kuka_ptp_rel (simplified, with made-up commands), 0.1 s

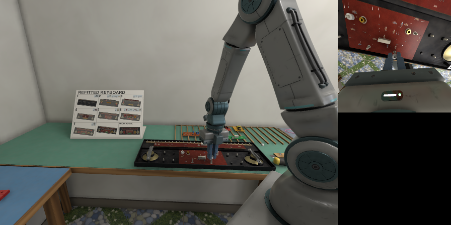R joints -1 22 -18 137 17 23 -5, 385 -86 52, 0 0 -100, -44 -90 0, 12. Torso joints 493. Base. Camera 45 465 445, 71 -63 -30, -66 -75 1

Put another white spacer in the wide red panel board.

PTP_REL {A1 0.60, A2 0.59, A3 0.55, A4 0.19, A5 0.49, A6 -0.78, A7 -0.56}
GRIP(0.1)
